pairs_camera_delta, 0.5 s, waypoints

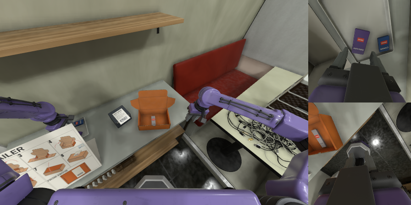R 223 100 632, -14 62 77, 99 9 11, 32. L -534 178 645, 0 65 76, 2 -76 65, 68. Base. Camera 684, 0 -65 -76

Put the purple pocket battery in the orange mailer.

R: position x=+0 y=+0 z=+0 | L: position x=-7 y=+36 z=+47 rotation rx=-0.1 ry=+1.4 rz=+1.4 grip=+3 | base forward=+0 left=+0 turn_left=+0.0
